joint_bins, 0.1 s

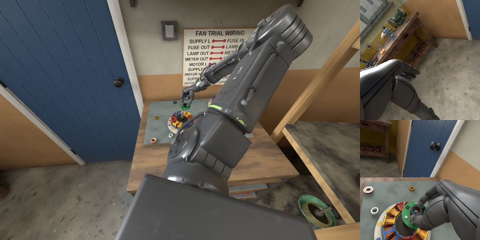R joints 38 135 -92 96 7 44 112, 185 -614 1014, 12 36 -93, 94 -34 -1, 9, tips 12 24 104, 13 54 105, 6 37 53, -8 36 48, -18 35 43. L joints -30 128 25 121 78 -44 66, 504 262 1066, 0 0 -100, -100 0 0, 81, tips 13 10 103, 18 -89 104, 3 -90 105, -11 -90 102, -24 -88 86. Torso joints 731. Base. Head -75 43. Camera 73 -81 1406, 19 -71 -68, -97 -26 0

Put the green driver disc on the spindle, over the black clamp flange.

129 126 127 128 128 127 127 0 128 127 128 128 129 128 128 128 128 128 128 128 128 128 128 128 128 128 128 128 128 128 255 128 128 128 128 128 128 128 128 128 128 128 128 128 128 128 128 128 128 128 128 128
